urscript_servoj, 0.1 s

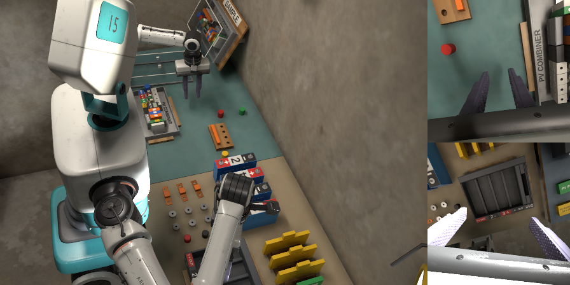R joints 101 80 -69 130 -66 113 -100, 289 -330 267, 0 0 -100, -42 -91 0, 128. L joints 71 78 -75 100 86 -87 -72, 414 447 83, 0 -1 -100, -100 7 0, 39. Torso joints 307. Base. Camera 71 -748 1187, 24 62 -75, 95 -30 6
servoj([1.7707, 1.4016, -1.2044, 2.2730, -1.1583, 1.9684, -1.7441]) # right
rq_move(0) # right
servoj([1.2356, 1.3624, -1.3092, 1.7487, 1.4989, -1.5195, -1.2604]) # left
rq_move(177) # left
set_torso([0.307])
set_base([0.000, 0.000, 0.0000])

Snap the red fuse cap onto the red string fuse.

servoj([1.7688, 1.4032, -1.2057, 2.2741, -1.1598, 1.9661, -1.7451]) # right
servoj([1.2944, 1.1855, -1.3745, 1.6153, 1.4640, -1.5148, -1.2342]) # left
set_torso([0.308])
